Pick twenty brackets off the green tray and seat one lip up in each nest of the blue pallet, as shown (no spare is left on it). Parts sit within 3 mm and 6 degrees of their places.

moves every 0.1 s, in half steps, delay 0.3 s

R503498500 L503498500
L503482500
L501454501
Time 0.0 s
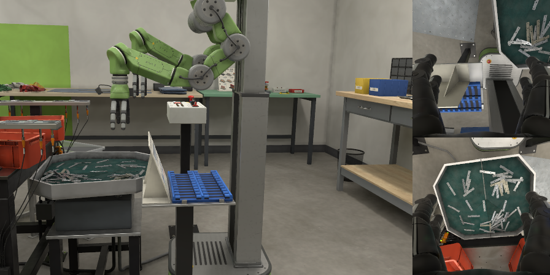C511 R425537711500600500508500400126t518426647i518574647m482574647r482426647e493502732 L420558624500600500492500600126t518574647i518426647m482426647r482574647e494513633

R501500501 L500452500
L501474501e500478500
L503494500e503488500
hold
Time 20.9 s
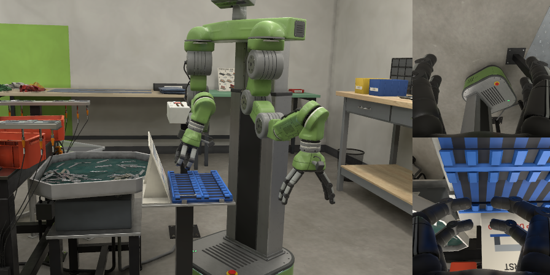C511 R475597624467594493516498401024t518480630i518520631m482520630r482480630e492567703 L578599541500600500401500490126t518574647i518426647m482426647r482574647e560555614

R370508510
R364506497501500501500
R363510495
R367522499
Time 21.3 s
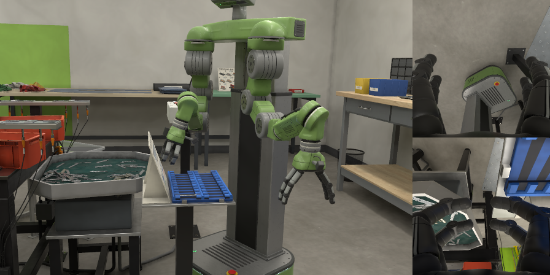C511 R458598639467594494516499401024t518480630i518520631m482520630r482480630e492568712 L578599541500600500401500490126t518574647i518426647m482426647r482574647e560555614

R371536503
R378548517
R384552537
R392540563
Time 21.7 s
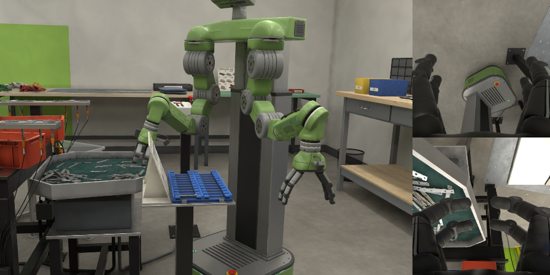C511 R430601638467594495516500401024t518480630i518520631m482520630r482480630e488570702 L578600541500600500401500490126t518574647i518426647m482426647r482574647e560555614

R401524586500498503500
R413510602
R425502613
R432500620
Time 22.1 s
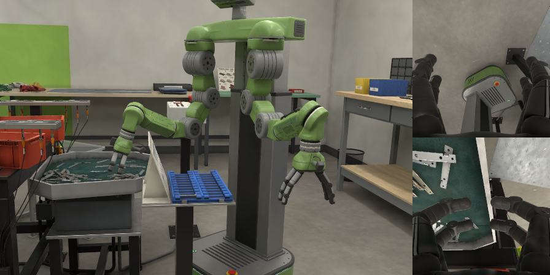C511 R406611645467594495516500401024t518480630i518520631m482520630r482480630e481573699 L578600541500600500401500490126t518574647i518426647m482426647r482574647e560555614

R438502623
R439506624e482492519 Le500502500
R441512622
R443520617
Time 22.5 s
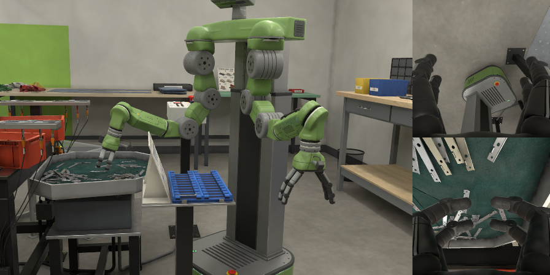C511 R388613670467594494517500402024t518480630i518520631m482520630r482480630e477573704 L578599541500600500401500490126t518574647i518426647m482426647r482574647e560555614

R450530607
R465534576
R480534545
R491520519
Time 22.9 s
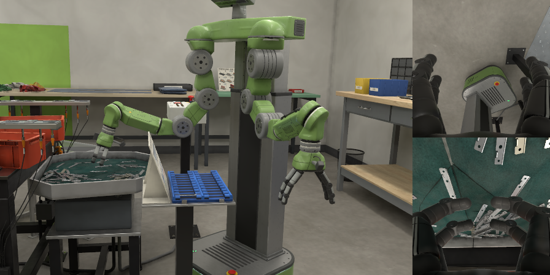C511 R376616695467594494517500402024t518480630i518520631m482520630r482480630e471572708 L578599541500600500401500490126t518574647i518426647m482426647r482574647e560555614

R499506507
hold
hold
R500500500
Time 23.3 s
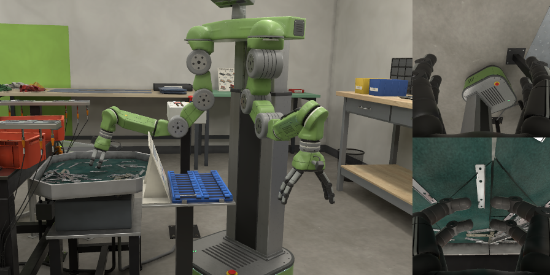C511 R372622703467594494517500401024t518480630i518520631m482520630r482480630e469572709 L578599541500600500401500490126t518574647i518426647m482426647r482574647e560555614

hold
R500508500t500506500i500494499m500495500r500505500
R499522501
R500530503
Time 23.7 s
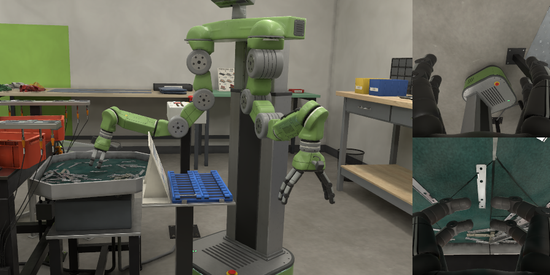C511 R372622703466594495517500401024t518480630i518520631m482520630r482480630e469573709 L578599541500600500401500490126t518574647i518426647m482426647r482574647e560555614

R500524503t500503501i500495500m500495500r500505500
R501512501i500495500m500495500r500505500
R501504501t500502500
Rt500503500i500501500m500495500r500505500
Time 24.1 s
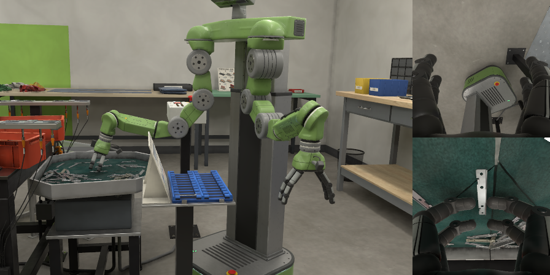C511 R372627704467594495517500401012t518486630i518515630m482515630r482485630e469573709 L578599541500600500401500490126t518574647i518426647m482426647r482574647e560555614

R503504500t500503500m500495500r500505500
Rt500503500m500495500r500505500
Rt500498501m500495500r500505500
Rt500499500i500499500m500499499r500501499
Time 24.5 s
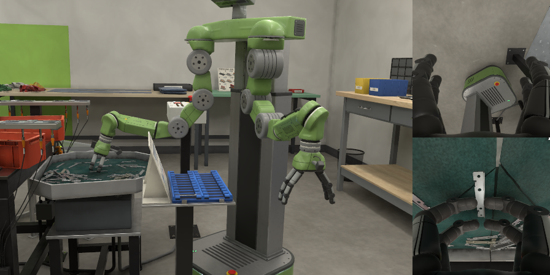C511 R372627704466594495517501401007t518489630i518512630m482509630r482491630e469573709 L578599541500600500401500490126t518574647i518426647m482426647r482574647e560555614

Rt500501499i500495498m500497497r500503497
R503500500t500505498i500492497m500493495r500507495
R501492501i500492497
R501480501
R501464501t500504498i500495498m500496498r500504498
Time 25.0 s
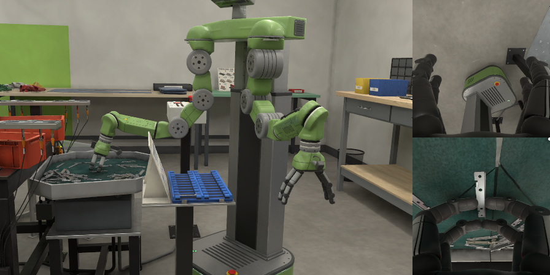C511 R372627703466594495517501401007t518489629i518512629m482507630r482493630e469573709 L578599541500600500401500490126t518574647i518426647m482426647r482574647e560555614

R503466500t500502499i500497499m500498500r500502500
R500478500r500502499
Rm500498499
Rt500503498i500496498m500497498r500503498
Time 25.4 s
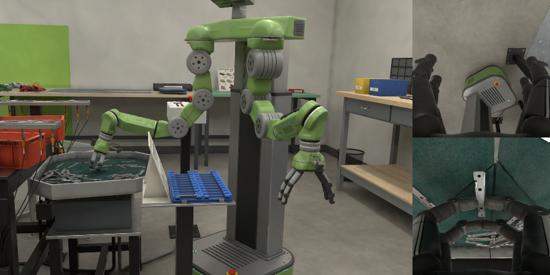C511 R372623703466594495517500401006t518489631i518512630m482506629r482494629e470573709 L578599541500600500401500490126t518574647i518426647m482426647r482574647e560555614

hold
hold
R509484487
R520468467
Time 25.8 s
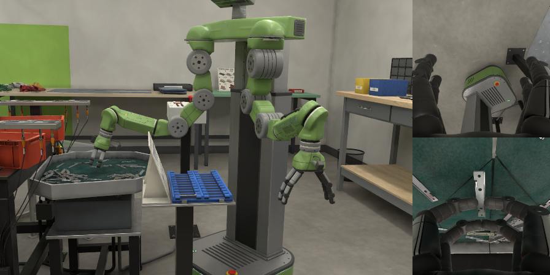C511 R372621703466594495517500401006t518489631i518511630m482506630r482494630e469572709 L578599541500600500401500490126t518574647i518426647m482426647r482574647e560555614

R534462434
R546470406t500504498m500496498r500504498
R557478389i500495498m500495498r500505498
R559486383499500499500t500505497i500494497m500494497r500506497
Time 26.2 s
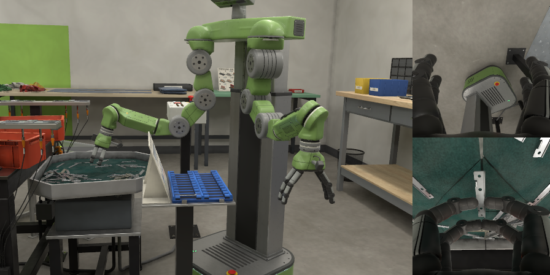C511 R376616696466594495517501401006t518489631i518511630m482506630r482494630e472572707 L578599541500600500401500490126t518574647i518426647m482426647r482574647e560555614

R561492382499502499500t500506497i500493497
R561496382t500506496i500492496m500493496r500507496
R568500386i500491496
R575500390497500500500
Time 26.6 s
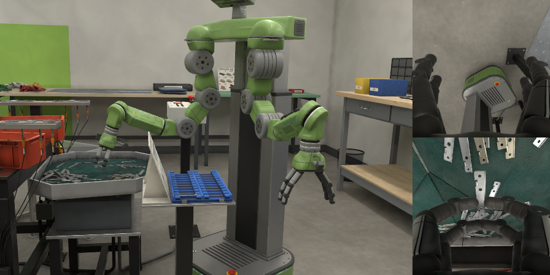C511 R387612672466594495516501401006t518489631i518512630m482506630r482494630e477573703 L578599541500600500401500490126t518574647i518426647m482426647r482574647e560555614

R586492402497502500500
R595480416
R604462438
R612450459499500499500
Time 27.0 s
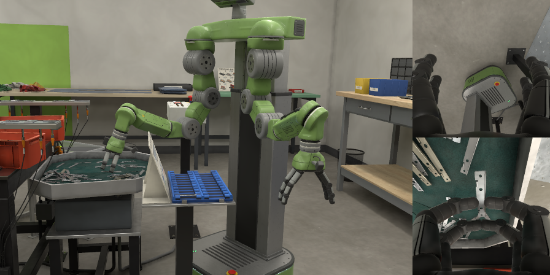C511 R400612651466594496515501401006t518490631i518512631m482506630r482494630e480573701 L578599541500600500401500490126t518574647i518426647m482426647r482574647e560555614

R620450480
R624458495500502497500
R630474504
R633486504
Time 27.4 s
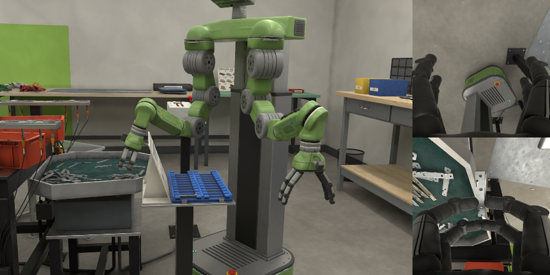C511 R426603639465594495514500401006t518490631i518512631m482506630r482494630e487571702 L578599541500600500401500490126t518574647i518426647m482426647r482574647e560555614

R635492502500502497500
R630492495
R616492466
R601494433
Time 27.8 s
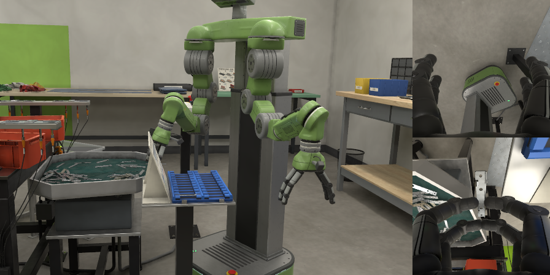C511 R454599639465594495513500401006t518490631i518512631m482506630r482494630e492570710 L578599541500600500401500490126t518574647i518426647m482426647r482574647e560555614

R581496404
R567498387
R559498380
R556496380
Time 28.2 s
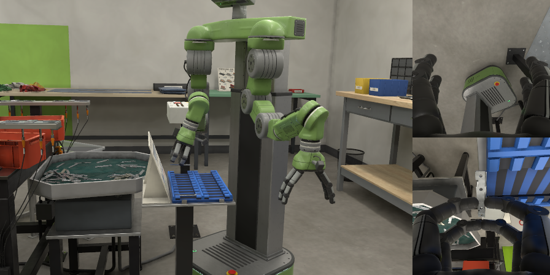C511 R473597629465594496512500401006t518490631i518512631m482506630r482494630e492568705 L578599541500600500401500490126t518574647i518426647m482426647r482574647e560555614

R556496378
R555496379
R556496380
R556496380
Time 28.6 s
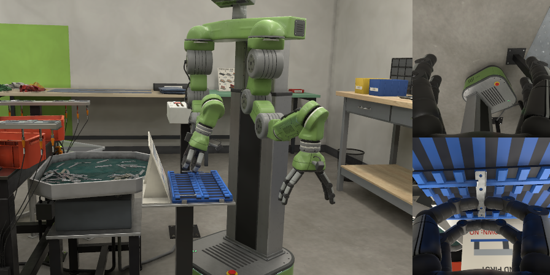C511 R487598600465594497512501401006t518490631i518512631m482506630r482494630e497563674 L578599541500600500401500490126t518574647i518426647m482426647r482574647e560555614

R554498383
R547502394
R537514419
R524524448
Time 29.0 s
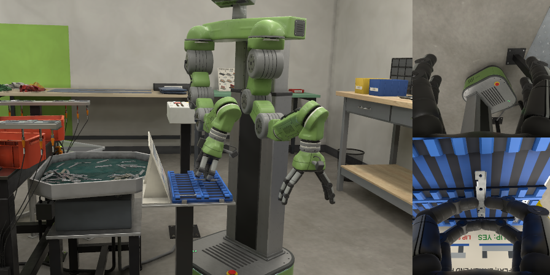C511 R498598578465594498512502401006t518490631i518512631m482506630r482494630e503557657 L578599541500600500401500490126t518574647i518426647m482426647r482574647e560555614

R510528474
R502520489
R499512499
Rt500505497i500492495m500494497r500506497
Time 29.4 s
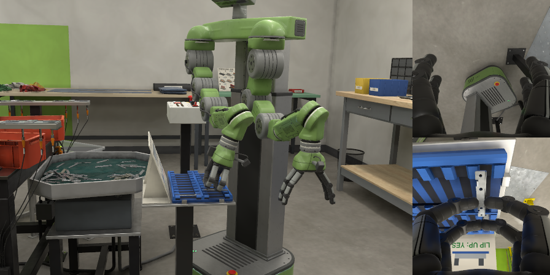C511 R505602563465594497512501401006t518490631i518512631m482506630r482494630e509543640 L578599541500600500401500490126t518574647i518426647m482426647r482574647e560555614

R499500501t500503498i500495497m500496498r500504498
Rm500497499r500503499
Rt500502499i500497498m500498499r500502499
Rt500501500i500499500m500499500r500501500
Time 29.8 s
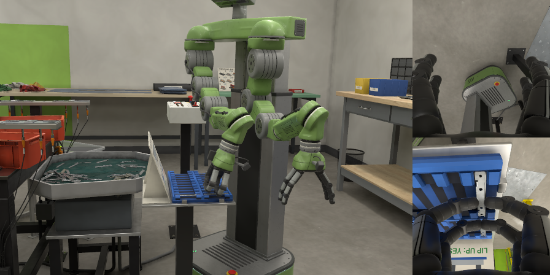C511 R505604562466594496512500401006t518490631i518512631m482506630r482494630e508543640 L578599541500600500401500490126t518574647i518426647m482426647r482574647e560555614

R500496503t500499500i500501500m500500499r500500499
R500494503i500502500m500501499r500499499
Rt500497499i500503500m500502499r500498499
R499494501t500494500i500506500m500508500r500492500
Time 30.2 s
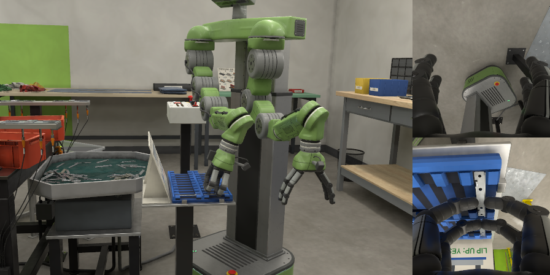C511 R505604562466594496513500401006t518489631i518512631m482506630r482493630e508543640 L578599541500600500401500490126t518574647i518426647m482426647r482574647e560555614

R497490506t500491500i500509500m500512501r500488501
R492476517t500493500i500506500m500511501
R484466537i500503500
R469472569t500499500r500497500
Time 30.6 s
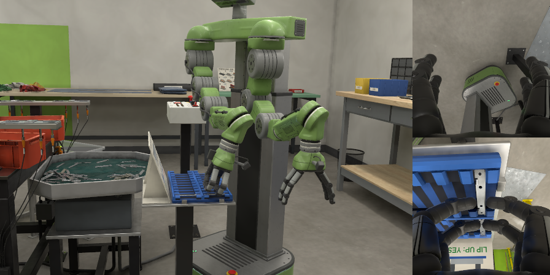C511 R505603562466594496513500401014t518485631i518516631m482511630r482489630e508543640 L578599541500600500401500490126t518574647i518426647m482426647r482574647e560555614

R454484599501502501500
R445496618
R444498625
R441502628
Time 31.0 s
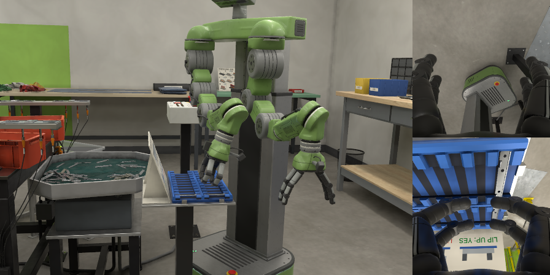C511 R500598572467594495513499401025t518479631i518520631m482520631r482481631e506551647 L578600541500600500401500490126t518574647i518426647m482426647r482574647e560555614

R442502627
R440502627
R440502627
R440502627
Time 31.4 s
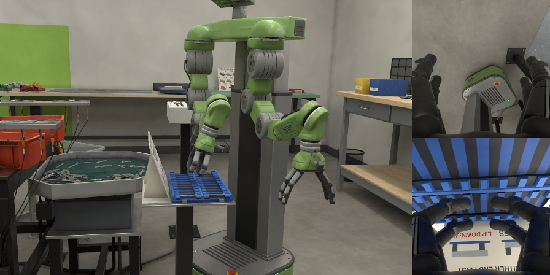C511 R488597598467594494513498401024t518480631i518520631m482520631r482480631e499564670 L578599541500600500401500490126t518574647i518426647m482426647r482574647e560555614

R437502624
R422506608503498503500
R403510587503494503500
R383510547504492501500
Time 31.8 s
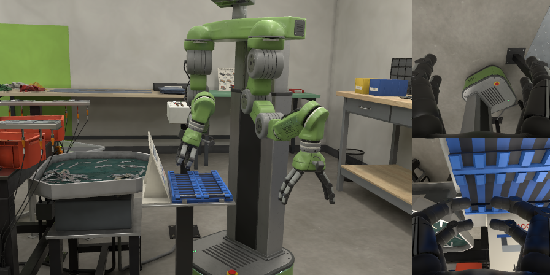C511 R476597624467594495513499401024t518480631i518520631m482520631r482480631e493569695 L578599541500600500401500490126t518574647i518426647m482426647r482574647e560555614

R369506509503488500500
R362504487501486501500
R361504483500484503500
R364518485500482503500
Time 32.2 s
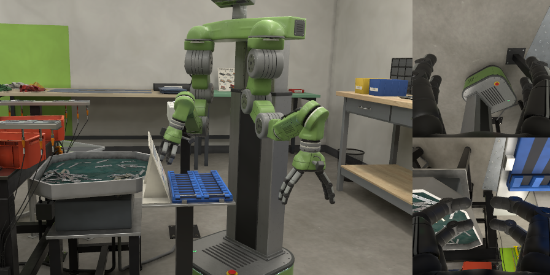C511 R452599638468594493519500402024t518480631i518520631m482520631r482480631e491573708 L578599541500600500401500490126t518574647i518426647m482426647r482574647e560555614

R369536491500482503500
R373550502500484503500
R373554513497484503500
R371544522497482503500
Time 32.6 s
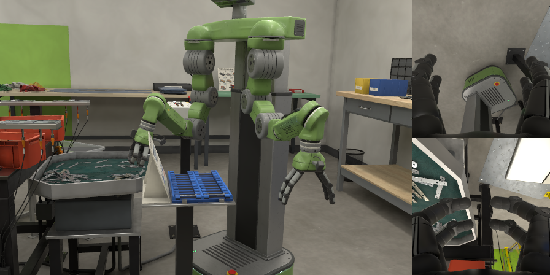C511 R427602635469594491529500404024t518480631i518520631m482520631r482480631e486574700 L578600541500600500401500490126t518574647i518426647m482426647r482574647e560555614

R369528523497482503500
R365512525500484503500
R362504525500486503500
R369512523499488501500
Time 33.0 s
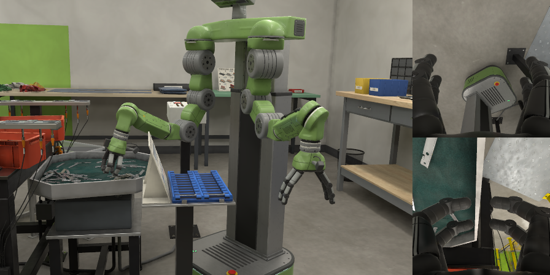C511 R400611637470594486541500409024t518480631i518520631m482520631r482480631e476575695 L578599541500600500401500490126t518574647i518426647m482426647r482574647e560555614

R385526521499490501500
R423538516499492501500
R462542508
R489530503
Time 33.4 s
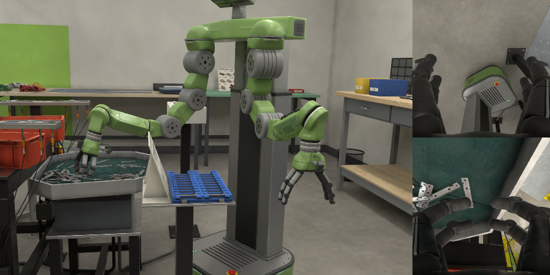C511 R373615641472594484550500413024t518480631i518520631m482520631r482480631e459570690 L578599541500600500401500490126t518574647i518426647m482426647r482574647e560555614

hold
hold
hold
hold
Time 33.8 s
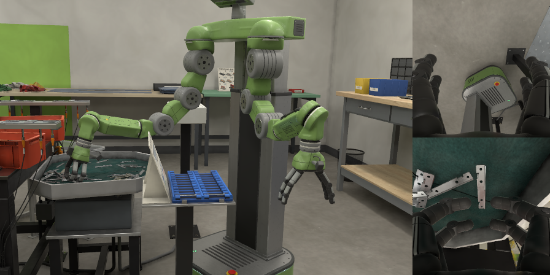C511 R365621643472594482552500415024t518480631i518520631m482520631r482480631e451567689 L578599541500600500401500490126t518574647i518426647m482426647r482574647e560555614

hold
R501500501
hold
hold
R500500500
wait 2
R499514501t500506500i500495500m500495500r500505500
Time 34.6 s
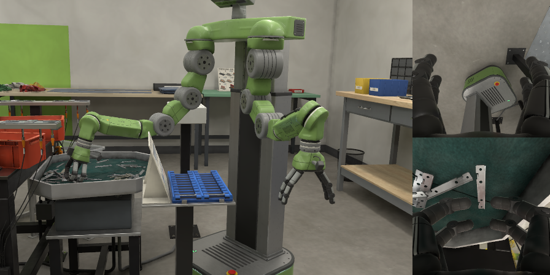C511 R365622643471594482552500415024t518480631i518520631m482520631r482480631e452568689 L578599541500600500401500490126t518574647i518426647m482426647r482574647e560555614

R499528501
R499528501t500506500i500495500m500495500r500505500
R500518500t500503500i500495500m500495500r500505500
R501508501t500502500i500495500m500495500r500505500
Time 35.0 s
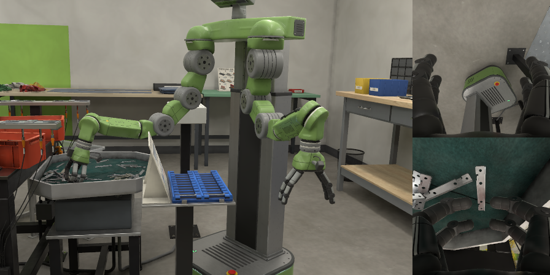C511 R365625643472594483552500415017t518484631i518517631m482517631r482483631e451568689 L578599541500600500401500490126t518574647i518426647m482426647r482574647e560555614

Rt500502500i500495500m500495500r500505500
Rt500503500i500495500m500495500r500505500
Rt500503500i500495500m500495500r500505500
Rt500499500i500500501m500495500r500505500
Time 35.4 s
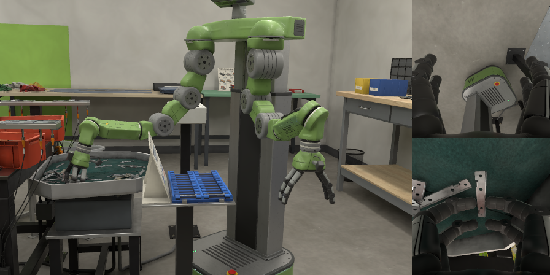C511 R365627642471594482552500415008t518487630i518512630m482511631r482489631e451568689 L578599541500600500401500490126t518574647i518426647m482426647r482574647e560555614

Ri500499500m500499500r500501500
Rt500502499i500496498m500497498r500502498
Rt500503499i500495498m500496497r500504497
R502498504i500495498m500496497
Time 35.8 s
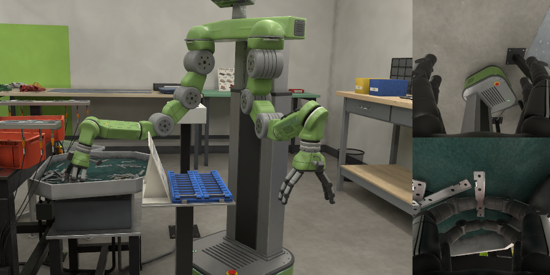C511 R365627642471594482552500414007t518488630i518510631m482507631r482493631e451568689 L578599541500600500401500490126t518574647i518426647m482426647r482574647e560555614

R502488504t500505498i500493497m500495497r500505497
R500472503i500492496m500494497r500506497
R500462500t500506497
R501472501t500504498i500495498m500497499r500503499
R501488501i500496498
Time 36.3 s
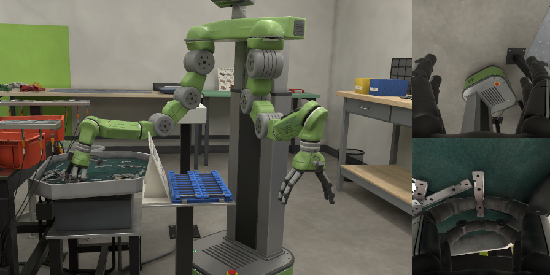C511 R365625643471594482552500414006t518488631i518510631m482506630r482494629e452568689 L578599541500600500401500490126t518574647i518426647m482426647r482574647e560555614

hold
hold
R511476500
R528454496499502501500
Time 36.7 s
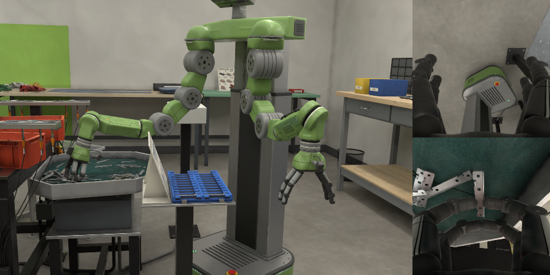C511 R365621643471594482552500414006t518488631i518510631m482506630r482494630e452567689 L578599541500600500401500490126t518574647i518426647m482426647r482574647e560555614

R568454489499506501500i500495498
R606470486500510500500t500505497i500494497m500496497
R629486481501514499500i500493497m500495497r500505497
R637492479501516499500i500492496m500494497r500506497
